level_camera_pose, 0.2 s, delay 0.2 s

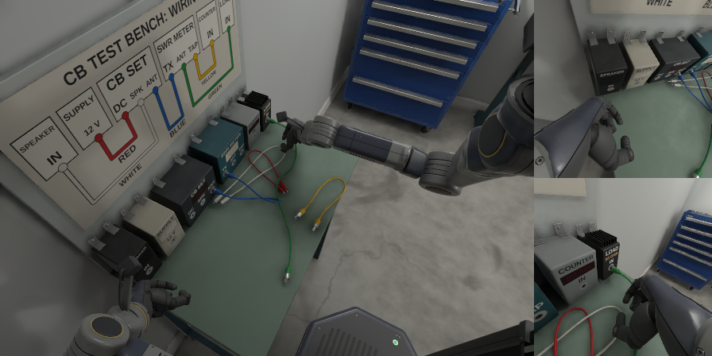R 46 713 671, -45 89 7, 15 0 99, 8, tips 18 30 107, 18 64 108, 7 43 75, -10 40 66, -22 39 59. L -182 652 194, 64 70 32, 74 -47 -48, 11, tips 17 -28 106, 18 -66 108, 6 -43 74, -10 -40 66, -21 -39 60. Base. Camera 1602, 0 80 60, 100 1 0
R511678418455589507515500599008t500500500i500500500m500500500r500500500l500500500 L455663298564570532574453452011t500500500i500500500m500500500r500500500l500500500 B500500500

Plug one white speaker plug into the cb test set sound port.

R510681419455589507515500599009t500500499r500501500 L455663298564570532574453452012m500500501r500501500
